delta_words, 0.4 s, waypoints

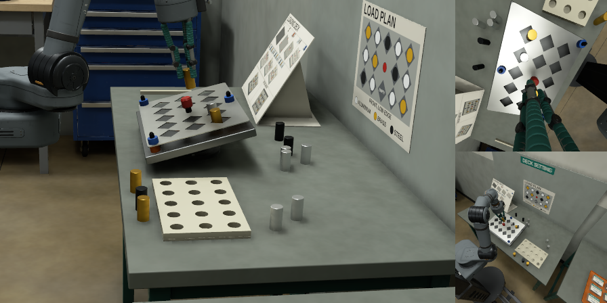R -79 452 1872, 20 98 3, -29 9 -95, 24. Base. Camera 1483, 2 33 94, 100 -5 0

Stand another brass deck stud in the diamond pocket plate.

R right 13 up 3 away 120 tipaway 1 tipright 3 close 10 B500500500
